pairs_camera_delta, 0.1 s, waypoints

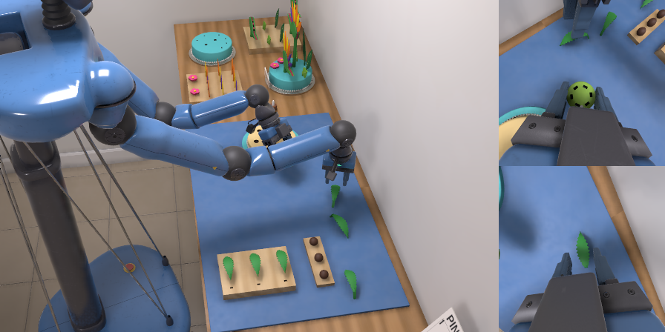R 272 41 1855, 4 60 80, 98 13 -14, 43. L 126 -24 1897, 46 86 23, -66 50 -56, 50. Base. Camera 2193, 0 -73 -68

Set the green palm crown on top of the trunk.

R: position x=+0 y=+0 z=+0 | L: position x=-16 y=-109 z=-14 rotation rx=+1.3 ry=-16.5 rz=-13.9 grip=-4 | base forward=+0 left=+0 turn_left=+0.0
